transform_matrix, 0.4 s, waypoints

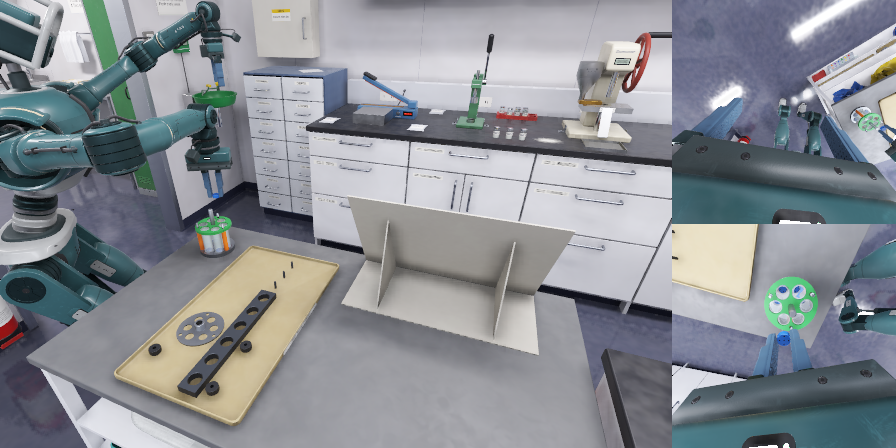R 429 -201 172, -1 -1 -100, -97 26 0, 18. L 531 234 405, 0 0 -100, 0 -100 0, 110. Base. Camera 387 -1202 592, 33 81 -49, 92 -38 -2
right matrix: -0.260 -0.966 -0.006 0.429 -0.966 0.260 -0.007 -0.201 0.009 0.004 -1.000 0.172; gripper: 0.018
left matrix: 1.000 0.001 0.000 0.531 0.001 -1.000 0.000 0.234 0.000 0.000 -1.000 0.405; gripper: 0.110
base: 0.000 0.000 0.000

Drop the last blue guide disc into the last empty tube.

right matrix: -0.303 -0.953 0.002 0.429 -0.953 0.303 0.001 -0.199 -0.001 -0.002 -1.000 0.124; gripper: 0.015
left matrix: 1.000 0.002 0.000 0.530 0.002 -1.000 0.000 0.233 0.000 0.000 -1.000 0.405
